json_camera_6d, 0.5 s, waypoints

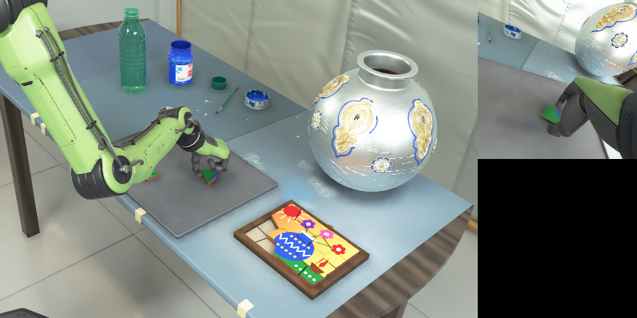R -75 31 1506, -11 73 68, 92 -18 35, 25, tips 15 19 125, 15 74 125, 6 43 74, -10 40 66. Base. Camera 932, 8 -81 -58
{"arm": {"position": [-0.075, 0.031, 1.506], "rotation": [-0.376, -0.660, 0.650, 0.920, -0.181, 0.348], "gripper": 0.025, "thumb": [0.015, 0.019, 0.125], "index": [0.015, 0.074, 0.125], "middle": [0.006, 0.043, 0.074], "ring": [-0.010, 0.040, 0.066]}, "base": [0.000, 0.000, 0.000]}

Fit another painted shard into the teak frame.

{"arm": {"position": [-0.075, 0.039, 1.512], "rotation": [-0.373, -0.660, 0.652, 0.921, -0.176, 0.348], "gripper": 0.000, "thumb": [0.016, 0.034, 0.122], "index": [0.016, 0.060, 0.123], "middle": [0.006, 0.044, 0.072], "ring": [-0.010, 0.040, 0.063]}, "base": [0.000, 0.000, 0.000]}
